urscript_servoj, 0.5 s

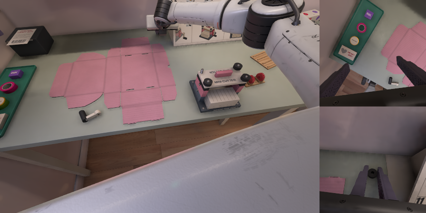R joints 89 22 -105 54 -129 49 70, 797 -262 20, 74 -21 -64, -28 -96 0, 24. L joints 127 33 -117 60 -61 100 -128, 550 300 218, 0 0 -100, 50 -87 0, 128. Torso joints 235. Base. Head -19 57. Camera 136 -23 390, 51 -18 -84, -33 -94 0
servoj([1.5525, 0.3859, -1.8281, 0.9358, -2.2579, 0.8559, 1.2209]) # right
rq_move(208) # right
servoj([2.2120, 0.5758, -2.0502, 1.0478, -1.0660, 1.7524, -2.2310]) # left
rq_move(0) # left
set_torso([0.235])
set_base([0.000, 0.000, 0.0000])
set_head([-0.3403, 0.9946])

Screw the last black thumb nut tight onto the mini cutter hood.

servoj([1.6042, 0.4434, -1.8057, 1.0299, -2.1867, 0.8952, 1.1306]) # right
rq_move(254) # right
servoj([2.2129, 0.5759, -2.0501, 1.0494, -1.0659, 1.7525, -2.2296]) # left
set_base([0.000, 0.000, -0.0002])
